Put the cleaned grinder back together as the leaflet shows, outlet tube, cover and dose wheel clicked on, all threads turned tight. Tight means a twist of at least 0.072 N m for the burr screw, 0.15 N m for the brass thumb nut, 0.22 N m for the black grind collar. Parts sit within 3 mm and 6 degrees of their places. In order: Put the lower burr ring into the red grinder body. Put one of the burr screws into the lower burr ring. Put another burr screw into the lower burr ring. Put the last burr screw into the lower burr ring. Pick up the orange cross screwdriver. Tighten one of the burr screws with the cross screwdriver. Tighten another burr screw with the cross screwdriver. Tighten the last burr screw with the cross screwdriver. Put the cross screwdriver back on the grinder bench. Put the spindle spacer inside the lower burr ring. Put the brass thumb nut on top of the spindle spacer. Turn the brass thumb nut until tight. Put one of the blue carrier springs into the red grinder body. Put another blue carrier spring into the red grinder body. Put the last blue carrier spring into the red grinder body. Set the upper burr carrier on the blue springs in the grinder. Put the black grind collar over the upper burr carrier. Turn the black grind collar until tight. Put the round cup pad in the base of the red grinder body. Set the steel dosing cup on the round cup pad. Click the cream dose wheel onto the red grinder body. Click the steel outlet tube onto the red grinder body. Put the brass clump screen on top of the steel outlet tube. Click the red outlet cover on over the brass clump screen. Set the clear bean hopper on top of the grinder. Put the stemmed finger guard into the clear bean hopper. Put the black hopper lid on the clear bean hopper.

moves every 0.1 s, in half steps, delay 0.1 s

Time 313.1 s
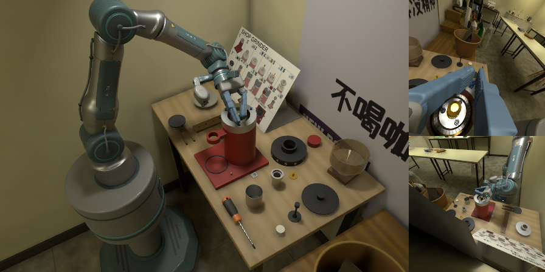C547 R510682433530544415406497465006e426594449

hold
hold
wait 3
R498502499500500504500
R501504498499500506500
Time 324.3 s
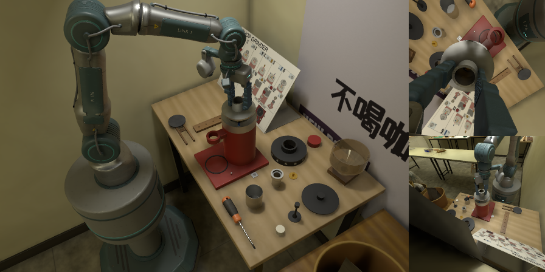C547 R505679453500600500416500554043e415589433

R499504498
R497502499
hold
hold
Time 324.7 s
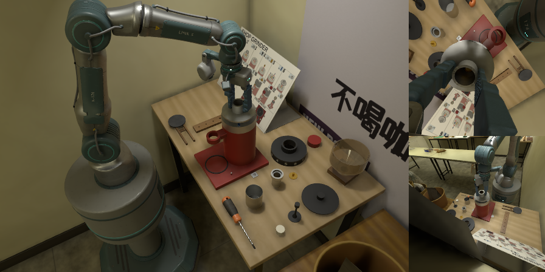C547 R505682453500600500416500554043e416589433

hold
hold
R497502499
R497508499
R497510499
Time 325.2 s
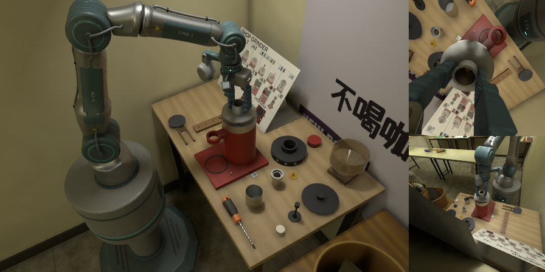C547 R504682453500600500416500554043e416589433

R500506500
hold
hold
hold
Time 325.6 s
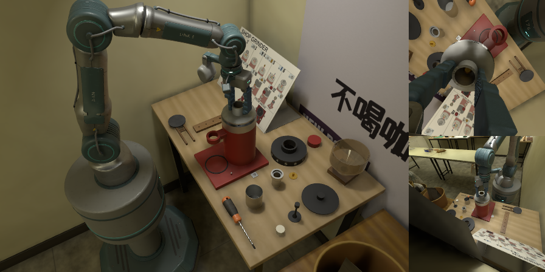C547 R505684453500600500416500554043e417589433

R497502499500500500511
hold
hold
hold
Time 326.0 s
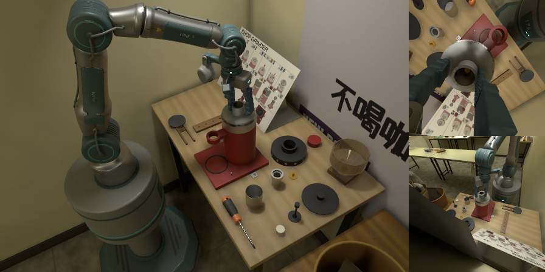C547 R505684453500600500416500554054e417589433

hold
hold
R494490502
R493478504
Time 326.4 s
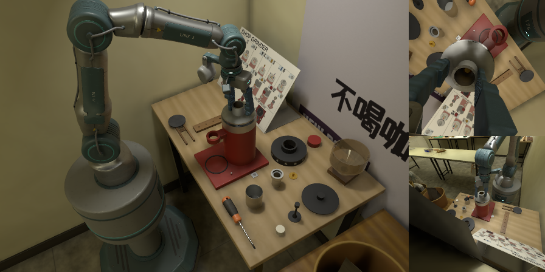C547 R505684453500600500416500554054e417589433

R495454503500496500500
R509438499500490500500
R542444492500470500500
R575466485500448500500
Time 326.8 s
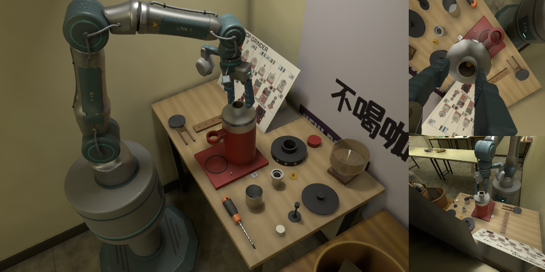C547 R505675453500600500413500550054e415589433

R594492482500428500500
R594510481500418500505
R586526482500412500500
R581540484500412498509
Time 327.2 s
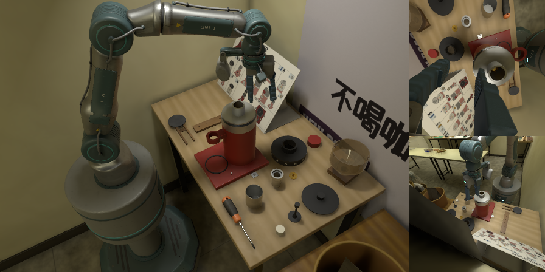C547 R526675450499600500400499494059e433595434

R575554484500412498500
R570568486500418498504
R564588488499434497500
R557606488499452497503
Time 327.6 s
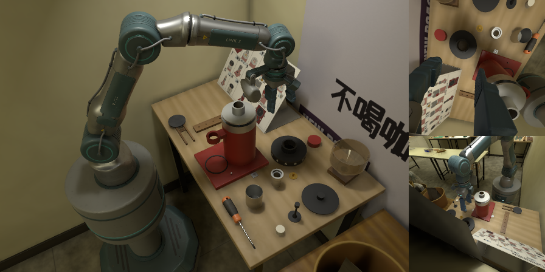C547 R540688447499600500418499442067e449604435

R547622491499474497500
R536630493
R524630497
R513622498
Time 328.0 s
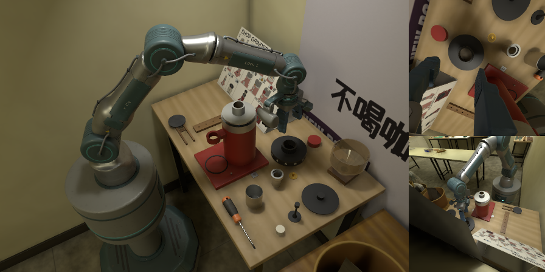C547 R548711446499600500426500433070e458612435

R506598500
R500572500
R497540500
R497520500
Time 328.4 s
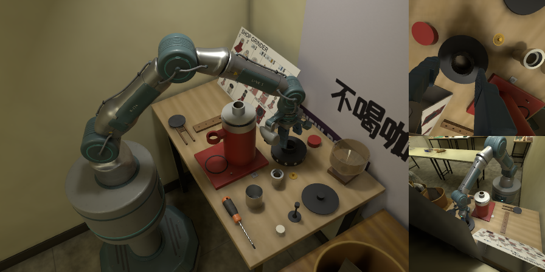C547 R550729445500600500425500433070e466619435

hold
R499500502
hold
hold
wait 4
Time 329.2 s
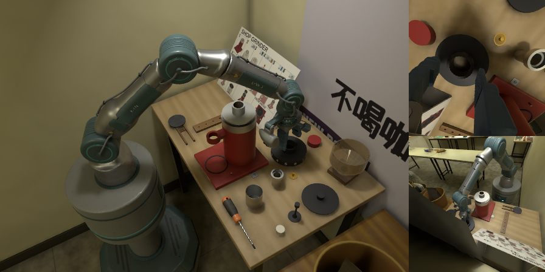C547 R550731446500600500425500434070e467620436

R499496502
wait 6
R500510503
R505522504
R506530505
R503528505500500500493
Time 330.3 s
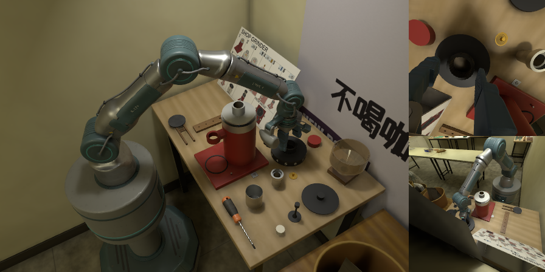C547 R551734446500600500425500434070e469623436

R500520506
R502510504
R502502504
hold
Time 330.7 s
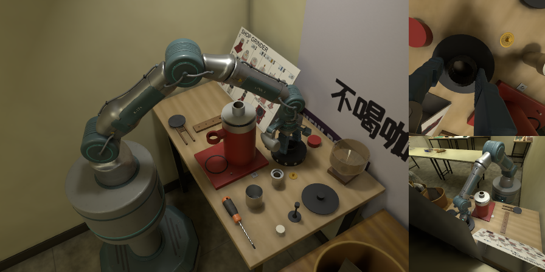C547 R552738447500600500425500434063e470625436

hold
R497496500500500500487
hold
hold
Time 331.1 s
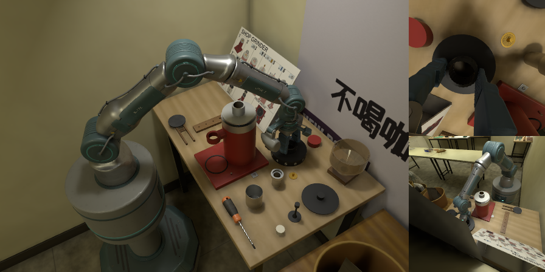C547 R552738447500600500425500434057e470625437

hold
hold
R499496502500500500490
hold
hold
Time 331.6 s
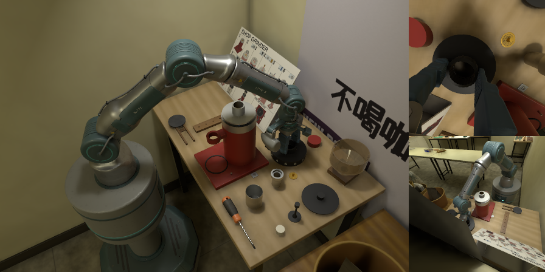C547 R552738447500600500425500434056e470625437

R497482500
R497462500500498500500
R497428500500494497500
R496400499501490499500
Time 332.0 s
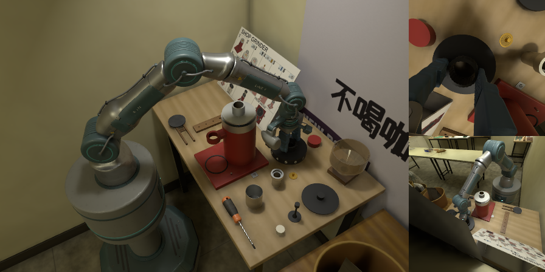C547 R552734447499600500426500433056e470623436

R493372499500486500500
R489360500500482500500
R483356500500478500500
R477356499500476500500
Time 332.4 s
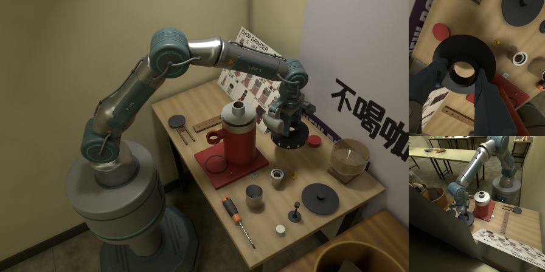C547 R550709447500600500433500425056e462615436

R469360498500476500500
R458362498500474500500
R443368497500474500500
R430376496500474500500
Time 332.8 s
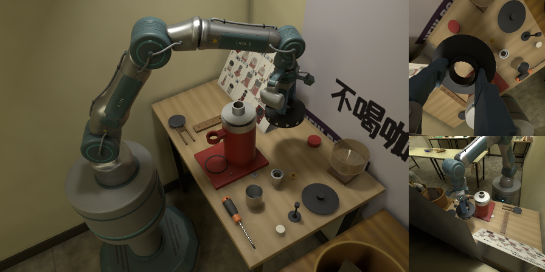C547 R544682446501600500448501415056e451606434

R411394495499476503500
R392414492499478503500
R380450491501480502500
R380482491500484500500
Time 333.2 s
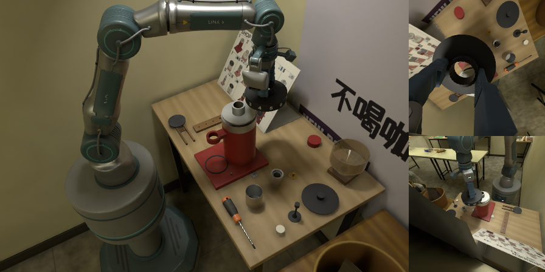C547 R525662445500600500462500407056e434596433

R403510493501488502500
R430520496499492503500
R461520497
R480510498500498500500
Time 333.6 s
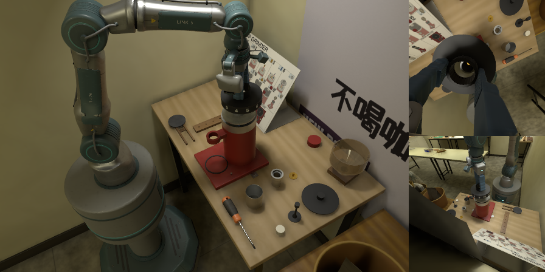C547 R508664443500600500470500405056e416589431

R491502499
hold
hold
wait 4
R496510501
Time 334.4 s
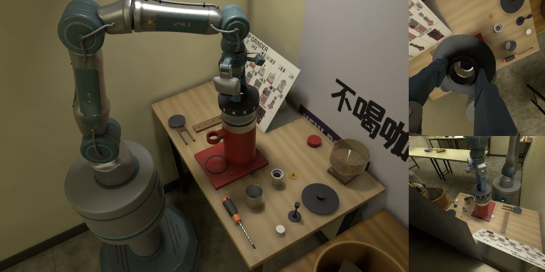C547 R507666443500600500470500405056e414588431

R496522501
R496530501502500499500
R496526501
R496522501
